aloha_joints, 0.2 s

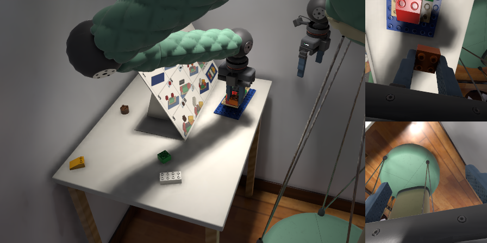R joints -30 15 -10 133 7 -101 18, 320 -224 852, 0 0 -100, -1 -100 0, 110. L joints 54 32 -108 113 44 -72 19, 443 30 798, 0 0 -100, -97 -25 0, 30. Torso joints 928. Base. Camera -154 839 1548, 56 -52 -65, -71 -70 -5
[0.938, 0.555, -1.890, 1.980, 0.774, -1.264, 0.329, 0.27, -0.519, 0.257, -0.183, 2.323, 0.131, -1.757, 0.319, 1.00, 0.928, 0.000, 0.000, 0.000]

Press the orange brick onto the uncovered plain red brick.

[0.956, 0.471, -1.864, 1.916, 0.822, -1.276, 0.343, 0.00, -0.519, 0.257, -0.182, 2.326, 0.132, -1.759, 0.319, 1.00, 0.927, 0.000, 0.000, 0.000]
